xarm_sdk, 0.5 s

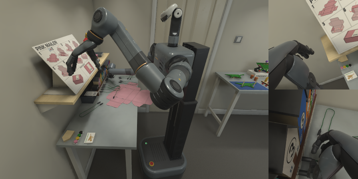R 525 -662 40, 47 1 -88, -37 -91 -20, 7, tips 17 30 107, 25 63 109, 6 44 75, -13 40 67. L 557 240 523, 0 0 -100, -100 0 0, 96, tips 17 13 122, 29 -106 123, 6 -107 125, -18 -107 121. Base. Camera 428 817 743, -13 -85 -51, -99 15 0
right.set_servo_cartesian([525.5, -661.5, 40.0, -167.0, -24.9, -27.7])
right.set_gripper_position(59)
right.move_thumb(17.1, 30.2, 107.3)
right.move_index(25.4, 63.1, 109.1)
right.move_middle(5.6, 43.6, 74.6)
right.move_ring(-13.1, 40.0, 66.6)
left.set_servo_cartesian([556.6, 240.5, 522.8, 179.9, 0.1, -90.0])
left.set_gripper_position(850)
left.move_thumb(16.9, 12.6, 122.0)
left.move_index(29.1, -106.0, 123.5)
left.move_middle(5.6, -106.9, 124.6)
left.move_ring(-18.0, -107.0, 121.0)
base.move(0.0, 0.0, 0.0)

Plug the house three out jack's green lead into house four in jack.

right.set_servo_cartesian([505.9, -657.5, 62.7, -167.0, -24.9, -27.7])
right.set_gripper_position(94)
right.move_thumb(17.1, 27.0, 107.3)
right.move_index(25.3, 65.0, 109.1)
right.move_middle(5.6, 43.8, 74.3)
right.move_ring(-13.1, 40.0, 66.7)
left.set_servo_cartesian([556.3, 240.5, 523.0, 179.9, 0.1, -90.0])
